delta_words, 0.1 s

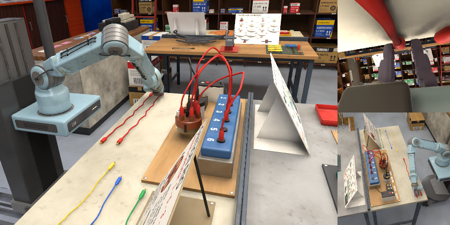R -58 556 1422, 22 71 67, -95 1 30, 23. Base. Camera 575, -1 43 90, 100 3 0

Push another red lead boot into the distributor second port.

R down 3 tipaway 0 B500500500
